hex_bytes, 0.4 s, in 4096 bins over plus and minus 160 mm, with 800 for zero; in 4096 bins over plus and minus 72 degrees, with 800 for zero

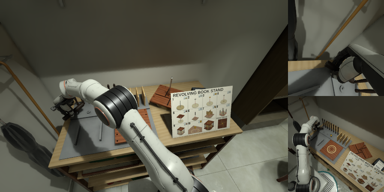R -507 652 532, 0 100 0, -90 0 44, 22, tips 22 45 176, 33 88 178, 9 89 178, -14 60 80, -31 60 72. Base. Camera 1567, 0 67 74, 100 0 0

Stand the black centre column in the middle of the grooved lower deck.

61F6096FA8B06B070DF13800800800800800800800800800800800800800800800800800800
